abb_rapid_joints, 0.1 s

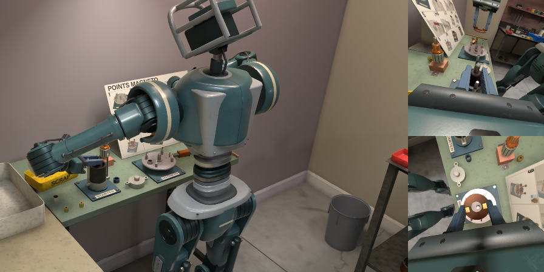R joints 86 41 -106 113 -93 54 -19, 395 -72 986, 0 36 -93, 100 0 0, 47. L joints 35 62 -70 86 -23 60 -118, 389 201 946, 2 -97 -24, -100 -2 0, 22. Torso joints 510. Base. Camera -1000 973 1891, 65 -61 -46, -64 -76 11
T_ROB_R: MoveAbsJ [86.3,41.0,-105.7,113.2,-93.2,54.5,-19.0], vmax, fine, tool0;
T_ROB_R: g_MoveTo 46.9;
T_ROB_L: MoveAbsJ [34.9,62.2,-69.7,85.5,-22.7,60.5,-117.8], vmax, fine, tool0;
T_ROB_L: g_MoveTo 22.2;
Set_torso [510.3];
Set_base [0.0,0.0,0.0];

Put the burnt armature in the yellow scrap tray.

T_ROB_R: MoveAbsJ [86.4,41.1,-105.7,113.3,-93.2,54.5,-19.0], vmax, fine, tool0;
T_ROB_R: g_MoveTo 37.3;
T_ROB_L: MoveAbsJ [36.4,65.6,-68.6,90.7,-22.6,59.5,-114.3], vmax, fine, tool0;
T_ROB_L: g_MoveTo 0.0;
Set_base [-0.1,0.1,0.0];
